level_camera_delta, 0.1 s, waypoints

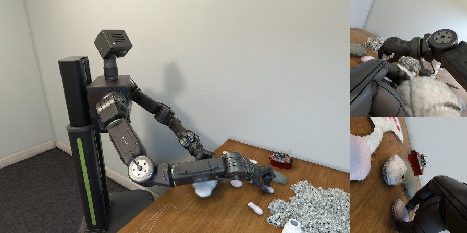R 323 522 650, 56 81 -17, 55 -21 81, 6, tips 11 25 105, 13 50 106, 5 37 62, -8 34 55, -18 33 50. L 110 489 718, -19 30 -93, -96 14 24, 70, tips 13 2 104, 18 -81 105, 3 -81 105, -10 -74 102, -23 -76 91. Camera 537, 0 35 94, 100 1 0

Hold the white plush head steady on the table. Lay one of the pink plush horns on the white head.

R498489501500499501494t503513496i503486495m500500498r500500498l501500498 L500500500500500500486t500488501i499507501m500503500r500500500l501499500
